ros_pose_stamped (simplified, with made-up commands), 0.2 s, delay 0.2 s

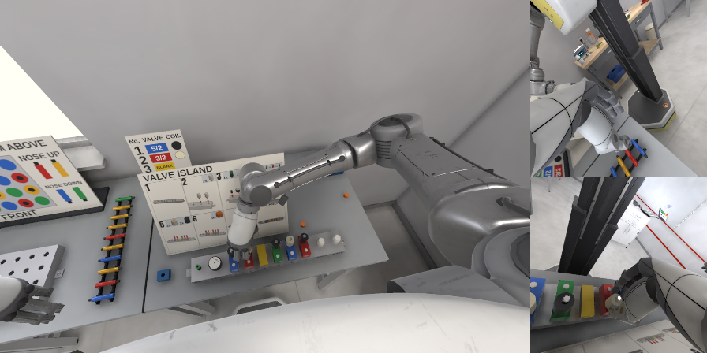R 340 2 90, -2 1 -100, -85 53 3, 21, tips 15 31 134, 26 68 135, 7 69 136, -12 47 60. L 256 464 202, 0 0 -100, 36 93 0, 45, tips 14 -20 134, 26 -81 136, 6 -81 135, -11 -44 71. Base. Head -11 54. Camera 126 -11 753, 57 -11 -81, -19 -98 0
right_pose: {position: {x: 0.3400, y: 0.0019, z: 0.0902}, orientation: {x: 0.487, y: -0.873, z: -0.011, w: 0.006}}
right_gripper: {position: 0.0211}
right_thumb: {thumb_x: 0.0154, thumb_y: 0.0314, thumb_z: 0.1341}
right_index: {index_x: 0.0262, index_y: 0.0684, index_z: 0.1351}
right_middle: {middle_x: 0.0070, middle_y: 0.0690, middle_z: 0.1356}
right_ring: {ring_x: -0.0116, ring_y: 0.0471, ring_z: 0.0601}
left_pose: {position: {x: 0.2561, y: 0.4642, z: 0.2017}, orientation: {x: -0.185, y: -0.983, z: 0.001, w: 0.000}}
left_gripper: {position: 0.0449}
left_thumb: {thumb_x: 0.0136, thumb_y: -0.0203, thumb_z: 0.1337}
left_index: {index_x: 0.0258, index_y: -0.0812, index_z: 0.1357}
left_middle: {middle_x: 0.0064, middle_y: -0.0815, middle_z: 0.1348}
left_ring: {ring_x: -0.0106, ring_y: -0.0435, ring_z: 0.0712}
base: {forward: 0.0000, left: 0.0000, turn_left: 0.000}
head: {pan: -0.189, tilt: 0.949}

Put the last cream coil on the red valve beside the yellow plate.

right_pose: {position: {x: 0.3460, y: -0.0136, z: 0.1357}, orientation: {x: 0.487, y: -0.873, z: -0.011, w: 0.005}}
right_gripper: {position: 0.0317}
right_thumb: {thumb_x: 0.0145, thumb_y: 0.0267, thumb_z: 0.1341}
right_index: {index_x: 0.0257, index_y: 0.0740, index_z: 0.1352}
right_middle: {middle_x: 0.0070, middle_y: 0.0746, middle_z: 0.1352}
right_ring: {ring_x: -0.0115, ring_y: 0.0458, ring_z: 0.0660}
left_pose: {position: {x: 0.2561, y: 0.4640, z: 0.2019}, orientation: {x: -0.185, y: -0.983, z: 0.000, w: 0.000}}
left_thumb: {thumb_x: 0.0132, thumb_y: -0.0197, thumb_z: 0.1339}
left_index: {index_x: 0.0260, index_y: -0.0816, index_z: 0.1356}
left_middle: {middle_x: 0.0064, middle_y: -0.0822, middle_z: 0.1347}
left_ring: {ring_x: -0.0105, ring_y: -0.0435, ring_z: 0.0713}
head: {pan: -0.188, tilt: 0.948}
